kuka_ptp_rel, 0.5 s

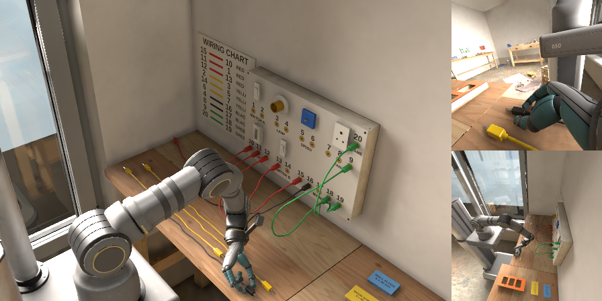R joints 8 69 22 86 128 -94 60, 376 -92 10, 2 -81 -58, -100 -2 0, 9, tips 14 23 104, 13 55 105, 6 36 63. Torso joints 574. Base. Camera -184 -690 993, 52 64 -57, 77 -63 0

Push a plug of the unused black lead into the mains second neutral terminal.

GRIP(0.2)
SET_thumb({thumb_x 0.5, thumb_y 8.6, thumb_z 0.2})
SET_index({index_x 0.9, index_y -6.5, index_z 0.1})
